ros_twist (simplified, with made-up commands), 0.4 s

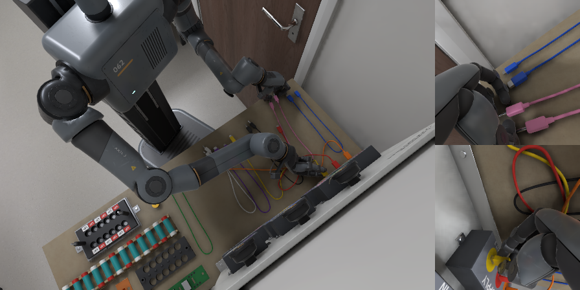R 700 86 60, 93 37 -2, -2 0 -100, 2, tips 15 37 123, 24 55 125, 6 55 124, -14 43 56. L 423 280 -1, 14 -7 -99, -47 -89 0, 11, tips 17 -27 107, 26 -66 109, 6 -44 75, -13 -40 67. Base. Camera 587 -229 911, -25 23 -94, 82 56 -8

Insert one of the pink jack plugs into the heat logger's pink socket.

right_twist: {linear: {x: -0.003, y: 0.001, z: -0.002}, angular: {x: 0.00, y: 0.00, z: 0.00}}
right_gripper: {position: 0.000}
right_thumb: {thumb_x: 0.000, thumb_y: 0.002, thumb_z: -0.003}
right_index: {index_x: 0.000, index_y: -0.002, index_z: -0.001}
right_middle: {middle_x: 0.000, middle_y: 0.000, middle_z: 0.000}
right_ring: {ring_x: 0.000, ring_y: 0.000, ring_z: 0.000}
left_twist: {linear: {x: 0.000, y: 0.000, z: 0.000}, angular: {x: 0.00, y: 0.00, z: 0.00}}
left_gripper: {position: 0.013}
left_thumb: {thumb_x: -0.001, thumb_y: 0.002, thumb_z: 0.003}
left_index: {index_x: 0.000, index_y: 0.000, index_z: 0.000}
left_middle: {middle_x: 0.000, middle_y: 0.000, middle_z: 0.000}
left_ring: {ring_x: 0.000, ring_y: 0.000, ring_z: 0.000}
cmd_vel: {linear: {x: 0.000, y: 0.000}, angular: {z: 0.000}}
